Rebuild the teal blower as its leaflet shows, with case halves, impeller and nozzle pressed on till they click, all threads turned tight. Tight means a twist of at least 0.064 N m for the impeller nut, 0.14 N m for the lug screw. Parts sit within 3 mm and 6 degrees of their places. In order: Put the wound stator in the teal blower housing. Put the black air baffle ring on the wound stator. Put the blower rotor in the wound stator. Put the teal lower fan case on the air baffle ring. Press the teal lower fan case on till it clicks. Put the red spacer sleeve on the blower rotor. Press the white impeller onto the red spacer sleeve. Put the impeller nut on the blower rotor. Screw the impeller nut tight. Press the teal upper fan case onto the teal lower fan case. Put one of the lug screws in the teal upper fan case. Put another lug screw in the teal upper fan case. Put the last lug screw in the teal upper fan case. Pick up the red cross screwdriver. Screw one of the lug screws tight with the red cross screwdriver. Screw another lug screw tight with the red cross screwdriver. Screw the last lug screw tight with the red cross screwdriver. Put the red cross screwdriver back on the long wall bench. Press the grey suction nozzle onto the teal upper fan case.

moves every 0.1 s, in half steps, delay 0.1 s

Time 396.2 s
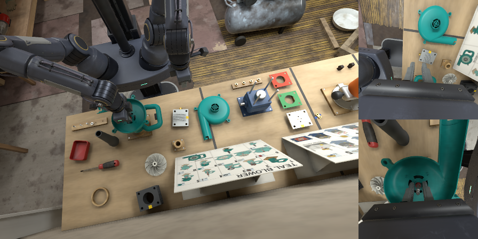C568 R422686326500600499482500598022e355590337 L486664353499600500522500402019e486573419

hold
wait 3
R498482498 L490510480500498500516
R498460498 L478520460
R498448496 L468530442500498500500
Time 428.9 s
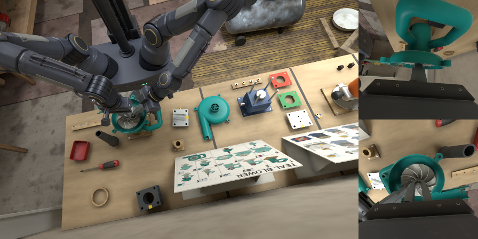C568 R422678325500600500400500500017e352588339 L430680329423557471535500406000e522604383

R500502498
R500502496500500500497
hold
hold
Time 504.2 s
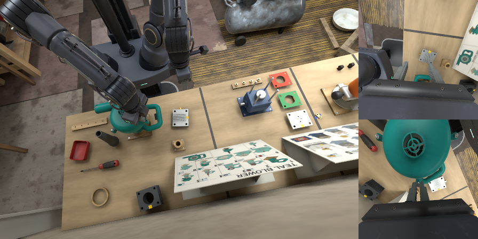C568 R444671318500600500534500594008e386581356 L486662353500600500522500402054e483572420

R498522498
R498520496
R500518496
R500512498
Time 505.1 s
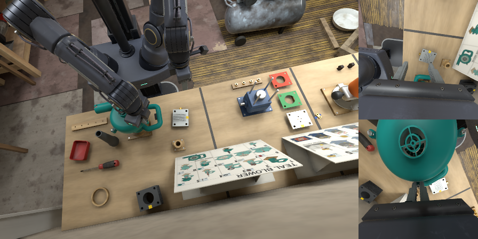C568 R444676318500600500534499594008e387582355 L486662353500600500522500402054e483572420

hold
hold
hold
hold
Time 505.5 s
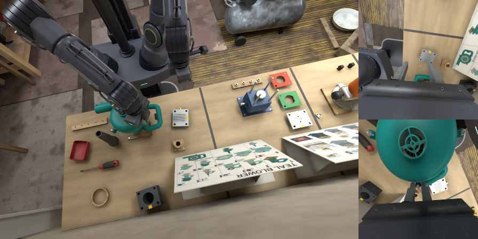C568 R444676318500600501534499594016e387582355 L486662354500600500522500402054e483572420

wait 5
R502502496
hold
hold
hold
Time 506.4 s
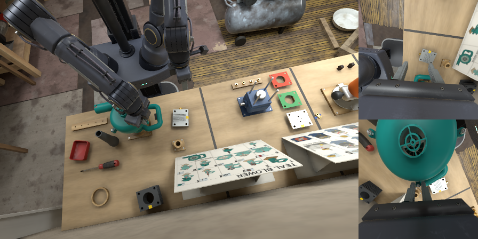C568 R444676318500600501534499594016e387582354 L486662353500600500522500402054e483572420

R498484496500500500522
R492466494500498500500
R470466480500494500500
R446478462500490500500
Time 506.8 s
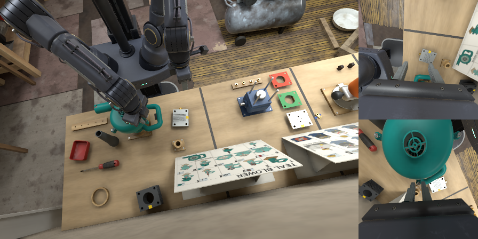C568 R443671317500600501532499595016e386581355 L486662354500600500522500402054e483572420

R426492450500488500500e462482512
R416500444500486500500
R412506440500484500500
R412510440500484500500
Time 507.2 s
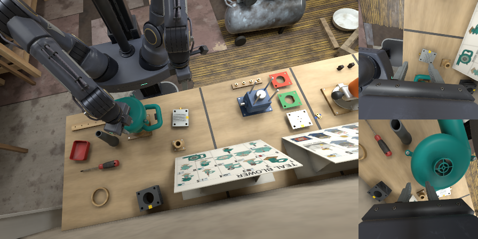C568 R427669307500600500523500597038e377580354 L486662353500600500522500402054e484572420

R414516442500484502500
R416522444500486502500
R418530444500486500500
R420538444500484500500
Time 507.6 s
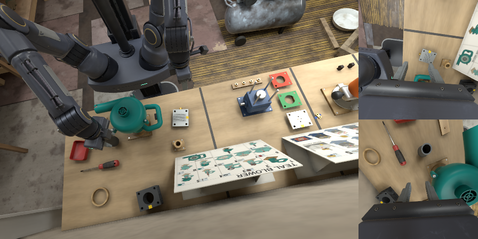C568 R408672295500600500512500599038e368581349 L486662353500600500522500402054e483572420

R422544446500484500500
R422548446500486500500
R428554450500486500500
R430562452500484500500
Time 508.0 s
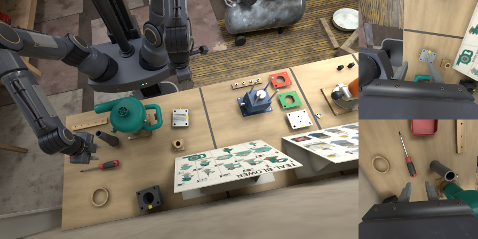C568 R391682284500600501500499600038e361586341 L486662353500600500522500402054e483572420

R442572458498484500500
R456580468498486500500
R470582478500488500500
R482576486500490500500
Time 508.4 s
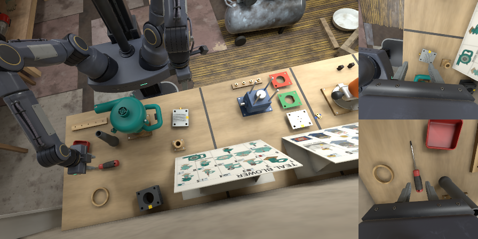C568 R380697277500600500489500599038e357594332 L486662353500600500522500402054e483572420

R492562490498492500500
R498546494498494500500
R500526496500496500500
hold
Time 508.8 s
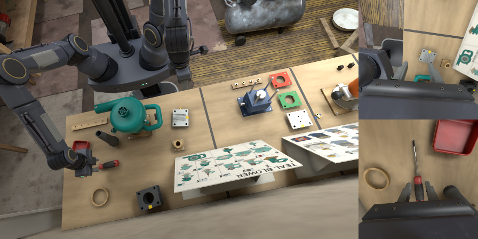C568 R378709276500600500483500599038e357601326 L486662353500600500522500402054e483572420

R498502496
hold
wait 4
R500518496
R500532494500502502500e522488508
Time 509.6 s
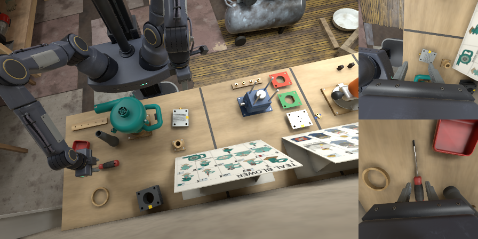C568 R378709276500600500483500598038e357601326 L486662353500600500522500402054e483572420

R500540494
R500540496
R498536496
R500526496
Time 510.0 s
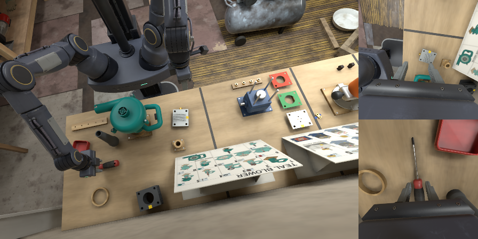C568 R378716275499600500483500599038e359605323 L486662353500600500522500402054e483572420

R500514496
hold
R498504496
R498504496500500500462
hold
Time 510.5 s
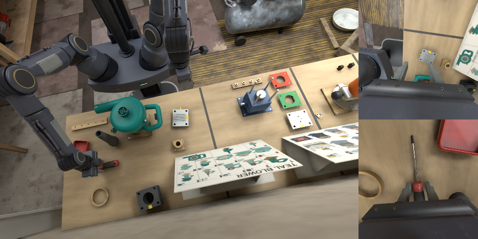C568 R378720275499600500483500599038e359607322 L486662353500600500522500402054e483572420

hold
hold
hold
R500504496
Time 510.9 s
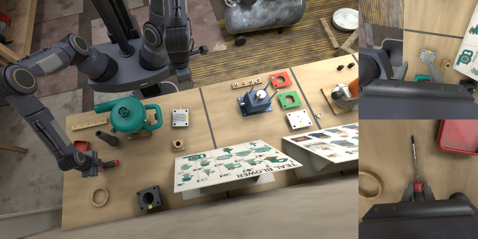C568 R378720275499600500483500599026e359607322 L486662353500600500522500402054e483572420

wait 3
R500484496 L484494486500500500492
R500462496502500496500 L468484478
R504440498504502482500 L452474468
R510428500506504466500 L442468462
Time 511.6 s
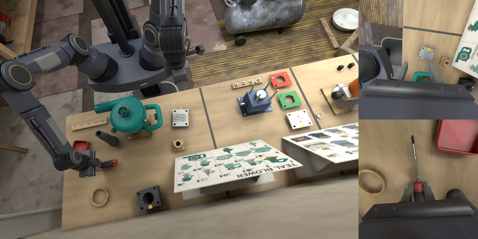C568 R379714276502600500484500599026e358604324 L482659351500600499522499402050e484572419

R514416504506504456500 L430462456502502500500
R518410508506504452500 L424458452
R522406512508504452500 L422454450
R526404518508504450500 L420452450
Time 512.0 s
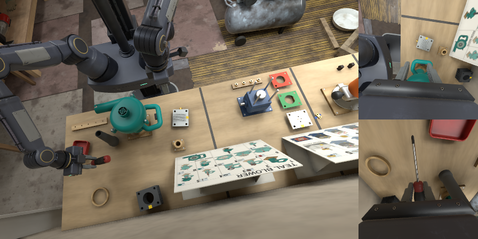C568 R382694278534594504487501599026e342598331 L467650342500600499521500402046e492575411

R528408524506506450500 L420452452e514512460
R532410528506506450500 L420452452
R536414532506504450500 L424454452500502500500
R538414538504504450500e470462566 L422452452
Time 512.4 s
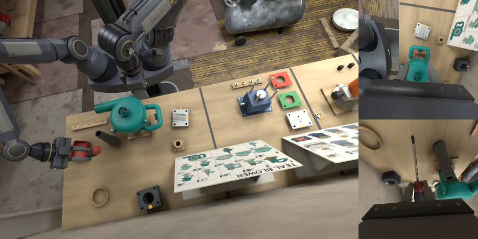C568 R389674284566575505491500600026e329594340 L450639333500600500521500402046e498580391

R538418544504504450500 L422452452500502502500
R540422546504504450500 L422452452
R542426550504506450500 L422452452
R544430552502506450500 L422452452
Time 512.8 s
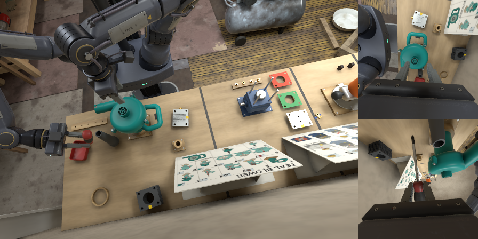C568 R398656294589546504495501600026e322591349 L434628324500600500520500402046e490584372

R542438552502504454500 L420452452498502500500
R536450546502502458500 L422454452
R528462536500502466500 L430458456
R520472526500502476500 L440464460
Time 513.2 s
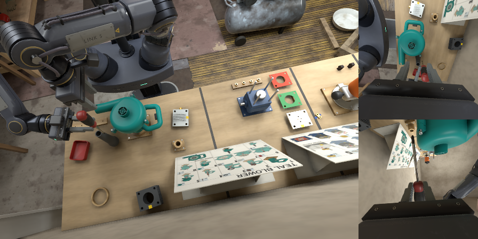C568 R407643306599515501499501600026e318589355 L417618314500600500519500402046e473587359

R510486514500502488500 L452472466e448490506
L466480474e462482520
R500500498 L480488484e488480524
hold
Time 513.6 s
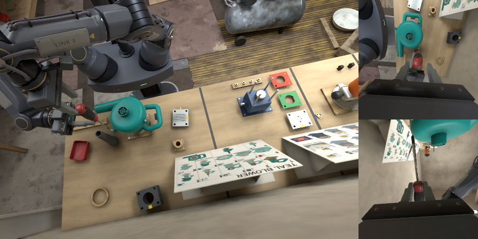C568 R409640309600507500500501600026e317589357 L408612309500600500519500402046e456589355

hold
hold
hold
R496502494502500498500
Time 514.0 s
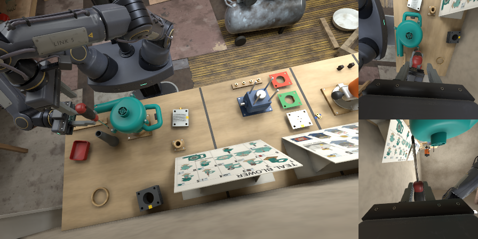C568 R410640309600507500500501600026e317589357 L408612309500600499519499402046e455589356

hold
hold
hold
hold
L498520496502502500500
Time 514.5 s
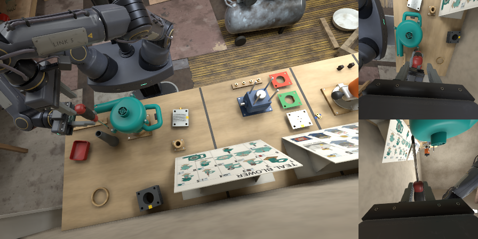C568 R409640309600507500500500600026e317589356 L408612309500600499519499402046e455589355

L498540496
L498552494502502502500
L496554494
L496548496
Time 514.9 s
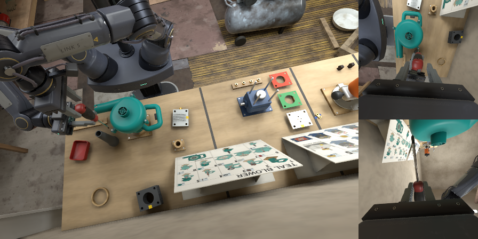C568 R409640309600507500500500600026e317589356 L408619309499600500518500402046e459589355

L496542496
L496534494
L498530494
L498520496
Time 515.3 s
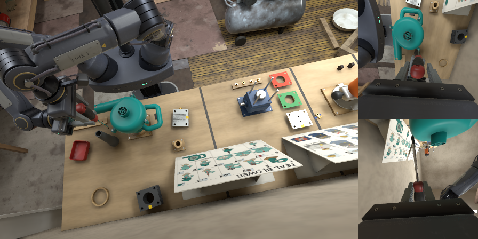C568 R409640309600507500500500600026e317589356 L408628309499600500518501402046e463590355

hold
hold
L496500494500500500460
L496500494500500500460
L496502494502500500460
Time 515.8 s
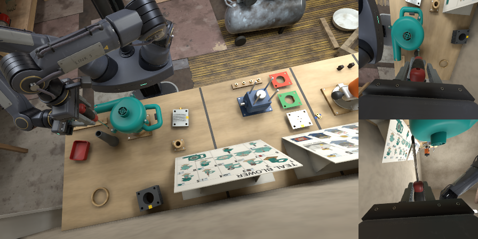C568 R409640309600507500500500600026e317589356 L408631309499600500518501402046e464590355

hold
L498502496500500500462
hold
hold
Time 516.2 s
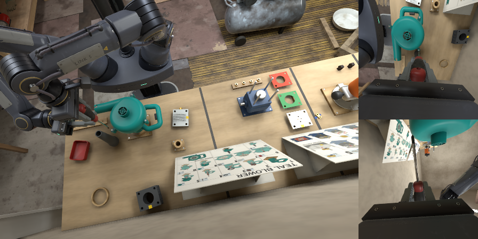C568 R409640309600507500500500600026e317589356 L408631309499600501518501402032e464590355

hold
R498502496
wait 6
L496498494
hold
hold
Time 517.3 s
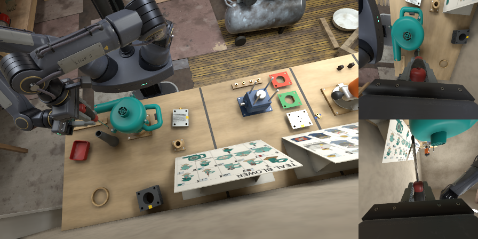C568 R409639309600507500500500600026e317589356 L408631309499600501518501402032e464590355

hold
R498504496498500500519
hold
hold
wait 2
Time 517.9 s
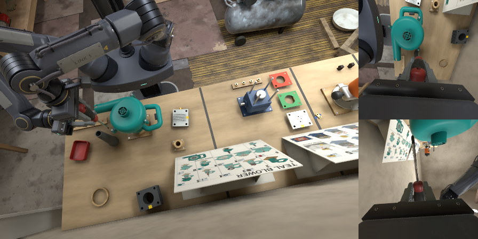C568 R409640309600507500500500600035e317589356 L408630309499600500518500402032e464590355

R498502496
R490502496
R474500496
R456498496 L496502496500492500500
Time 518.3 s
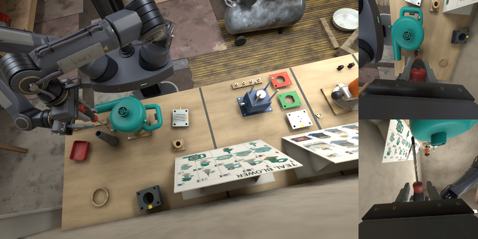C568 R409640309600507500500501600045e317589357 L408630309499600501518501402032e464590355

R442498496 L496502496500476498500
R432498496 L496502496500462498500
R424498496 L498502496500450500500
R426498494 L498502496500440500500
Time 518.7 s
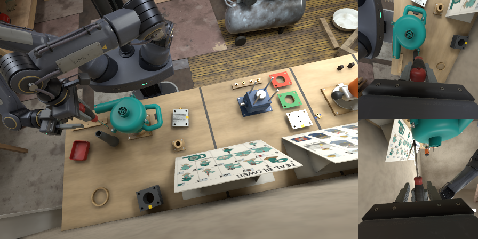C568 R397639309600507500500501600045e315588361 L408631309500600500534500406032e463589355

R430498494 L498502496500430500500
R444498496 L498504494500422500500e514478530
R456500496 L498504494502410500500
R474502496 L498504494502404500500
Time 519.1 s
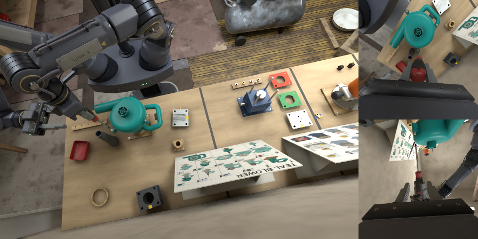C568 R383638309600507500500501600045e314587365 L408631309500600500576500435032e462587358

R488502496 L496502496500402500500
L498504496500396500500
L500504494500396500500
L500504494502398500500
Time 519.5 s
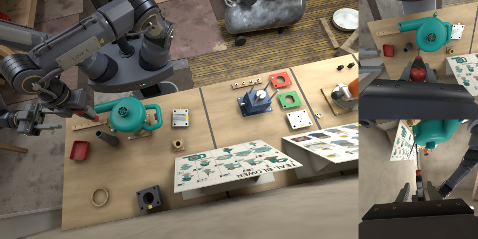C568 R379638309600507500500501600045e313588365 L408632309500600500600500504032e460585361

L498502494502402500500e510476532
L498502494500408500500
L498504494500418500500
L498504496500426500500
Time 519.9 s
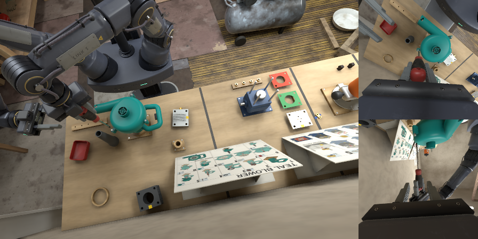C568 R380638309600507500500501600045e313587365 L409632309499600500572500570032e458583363

L498502496500436498500
L498502496500446500500
L498502494500456500500
L498502496502470500500
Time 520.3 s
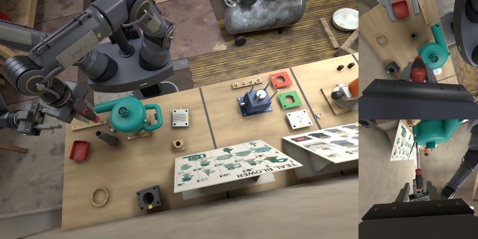C568 R380638309600507500500501600045e313587365 L409633309500600500530500595032e456582365

hold
hold
hold
hold
hold
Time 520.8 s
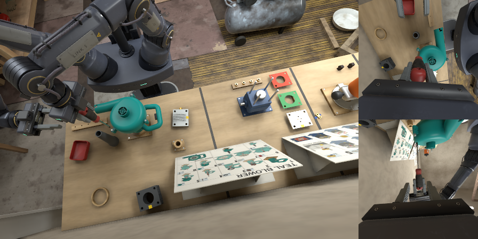C568 R379638309600507500500501600045e313587365 L409633309499600501517500599031e455582365

R496502496
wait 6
L492512492498502500500
L488520490498504498500
L492522492
L496518494
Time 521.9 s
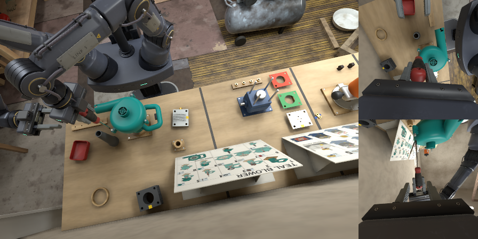C568 R379638309600507500500501600045e313587365 L408635308500600500519500598031e455582365

L498516496
L498514496
hold
L496504496
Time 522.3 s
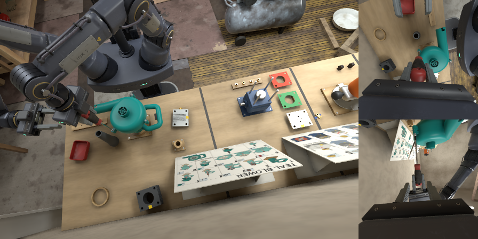C568 R379638309600507500500501600045e313587365 L408638308500600500519500598031e455582364

hold
hold
L496504496500550500500
L494504496500598500500e538492510
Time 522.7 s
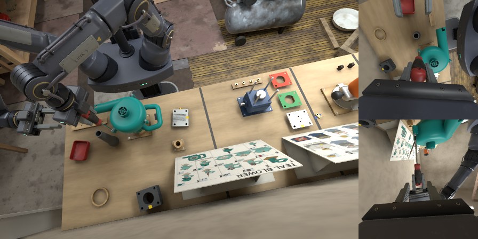C568 R379638309600507500500501600045e313588365 L408638308501600499523501597031e455582364

L496506496502618500500
L496506496502620500500
L496506498500618500500
L496504500500620500500
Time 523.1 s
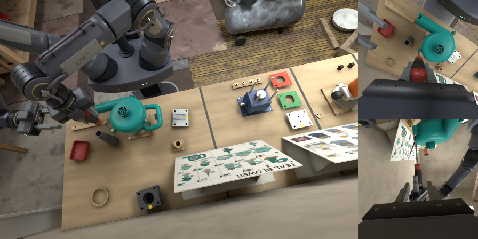C568 R379638309600507500500501600045e313587365 L407638308500600499589500545031e458584361

L496506498500618498500
L496506498500620498500
L498504498500618498500e538500506
L500504498502618500500
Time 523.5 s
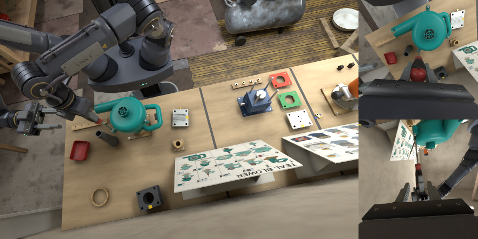C568 R379638309600507500500501600045e313588365 L407638309500600499592500460031e461586358

L502504496502620500500
L500506498500620500500
L500506498500620498500
L500504496500620498500
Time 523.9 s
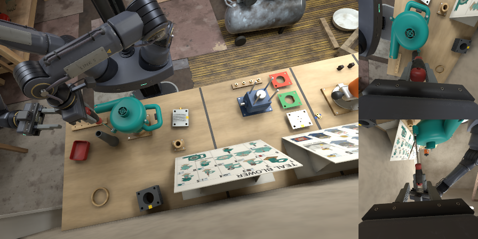C568 R379638309600507500500501600045e313588365 L408638310500600500526500403031e466590355

L502504494500620500500e536504500
L502504492500618500500
L502504492500620500500
L500506492500618498500
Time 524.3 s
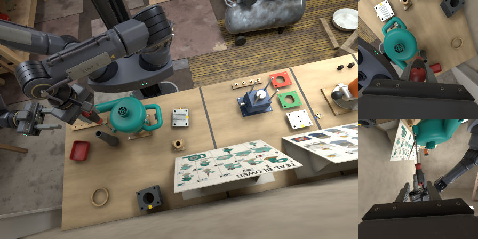C568 R379638309600507500500501600045e313588365 L408638309500600500442500419031e468594351

L498504492500620498500e528508498
L498504490500620500500e528510496
L498504490500618500500e528508498
L498504492500620500500e526508500
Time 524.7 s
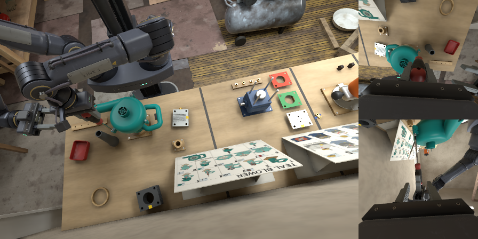C568 R379638309600507500500501600045e313587365 L409638309500600500400500493031e470599347

L496504492498622500500e524508500
L496504492500610500500e522506500
L496504492500568500500
L498504492500526500500
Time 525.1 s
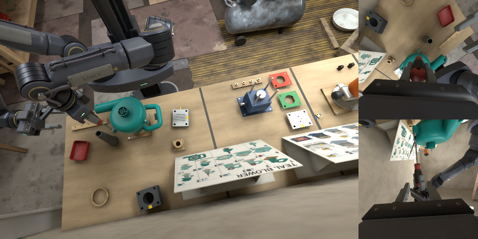C568 R379638309600507500500501600045e313587365 L408638308500600500427501569031e470604343

hold
hold
L498494494500498500500
L498486496500488500500
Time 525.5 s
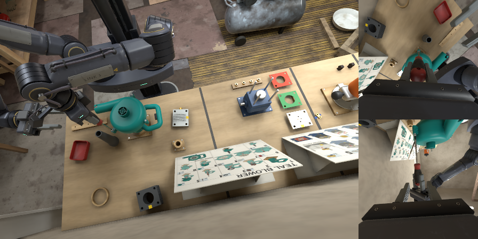C568 R379638309600507500500501600045e313587365 L409638308500600500431500572031e470604343

L498488498498448500500
L498496498498408500500
L498500498500388500500
L498500500502382502500e512450546
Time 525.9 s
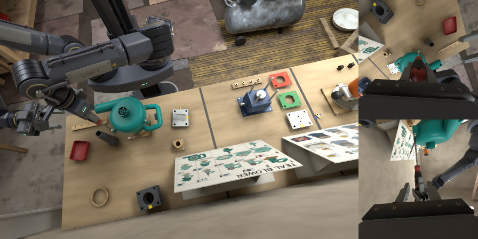C568 R379638309600507500500501600045e313587365 L409636308500600499406501533031e470601345

L496502500500382502500
L496502498500382500500
L496500498500382500500
L496500496500382500500
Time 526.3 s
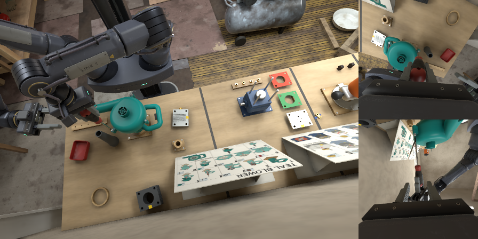C568 R379638309600507500500501600045e313587365 L409636309500600500414500448031e468594351

L494502498500380502500e510466536
L494500498500386502500
L496500496500382500500
L494500496502382500500
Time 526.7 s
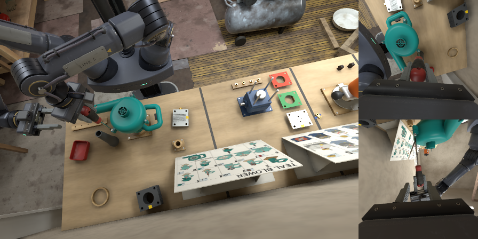C568 R379638309600507500500501600045e313587365 L408636309500600499486499401031e466590354

L494502496500384500500
L494502494500384500500
L494500492500384502500e506474534
L494500492500386502500
